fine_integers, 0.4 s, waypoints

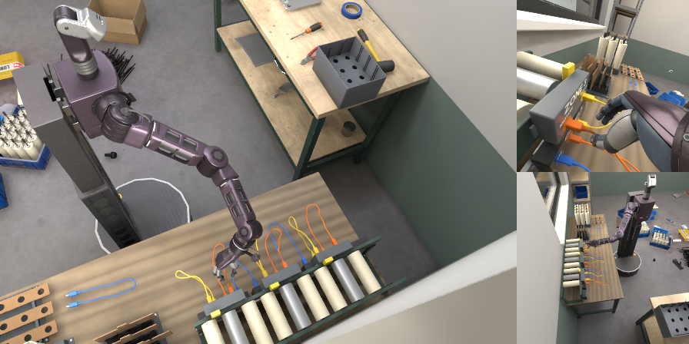R 180 -652 934, -9 -41 -91, -97 23 -1, 23, tips 12 22 104, 20 57 105, 5 58 105, -9 34 52, -18 33 47. Base. Camera 28 -921 2232, 30 39 -87, 86 -50 8
18018,-65170,93362,17231,-21764,3899,2252,1177,2238,10412,1963,5725,10521,534,5775,10534,-878,3416,5211,-1812,3320,4724,0,0,0

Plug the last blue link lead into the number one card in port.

18785,-56236,93289,14048,-23688,3068,2141,1197,2213,10415,1963,5586,10547,537,5626,10545,-880,3471,5444,-1834,3364,4881,-3,-13,-3
